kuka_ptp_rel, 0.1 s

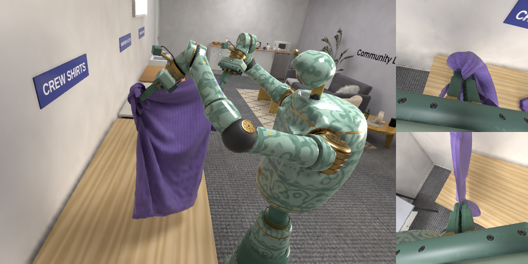R joints 116 39 -69 114 134 -98 65, 380 -64 1521, 40 47 -79, 75 -66 -1, 3. L joints 103 24 -65 76 91 -118 91, 623 190 1522, 73 14 -67, 17 -98 -1, 7. Torso joints 554. Base. Camera 376 880 1781, 7 -88 -46, -99 -13 9

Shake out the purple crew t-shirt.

R: PTP_REL {A1 -0.05, A2 0.21, A3 0.06, A4 0.10, A5 0.06, A6 0.00, A7 -0.09}
R: GRIP(0.0)
L: PTP_REL {A1 0.06, A2 -0.15, A3 -0.06, A4 -0.05, A5 0.02, A6 -0.08, A7 0.11}
L: GRIP(5.2)
SET_base({forward 4.1, left 19.0, turn_left -3.01})
